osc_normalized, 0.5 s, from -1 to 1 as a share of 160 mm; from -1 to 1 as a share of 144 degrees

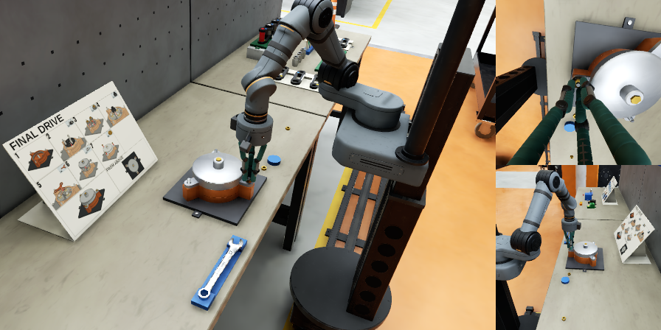R 365 298 93, 0 0 -100, 66 75 0, 14. Base. Camera 63 1203 818, 26 -77 -58, -92 -37 8

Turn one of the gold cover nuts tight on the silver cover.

[-0.002, -0.001, -0.001, -0.001, 0.003, -0.432, 0.78, 0.000, 0.000, 0.000]
